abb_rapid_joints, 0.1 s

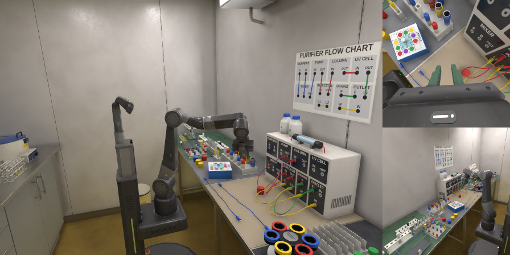R joints 30 20 64 30 91 -81, 507 -198 208, 32 40 -86, 79 -61 1, 26. Torso joints 306. Base. Camera -112 -1289 683, 26 94 -23, 96 -28 -4
MoveAbsJ [30.4,20.0,64.0,30.2,90.7,-81.0], vmax, fine, tool0;
g_MoveTo 25.7;
Set_torso [306.4];
Set_base [0.0,0.0,0.0];

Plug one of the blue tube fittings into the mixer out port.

MoveAbsJ [29.6,17.8,69.1,30.3,95.8,-94.5], vmax, fine, tool0;
